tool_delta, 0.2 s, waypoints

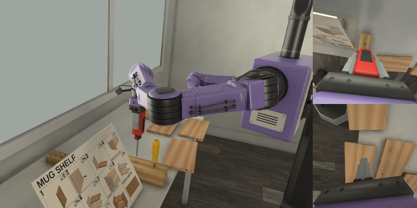R 240 555 1397, 0 100 0, -100 0 2, 0. L -42 444 973, 0 100 0, 34 0 94, 46. Base. Camera 1458, 3 34 94, 100 -7 0

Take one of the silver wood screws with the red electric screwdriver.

R500500500500500500501 L501500495500500500490
